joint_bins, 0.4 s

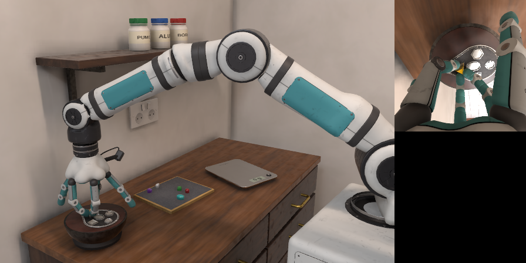R joints -25 49 67 0 64 -100, 672 283 80, 0 -1 -100, -57 82 -1, 13, tips 0 -15 146, 96 -32 142, 8 11 145, -9 13 146, -94 -30 143. Torso joints 623. Base. Camera -102 784 540, 62 -73 -28, -77 -64 -1

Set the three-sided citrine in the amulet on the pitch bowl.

128 125 127 128 132 128 16 128 131 129 142 123 117 125 125 129 130 126 129 113 122 117 128 128 128 128
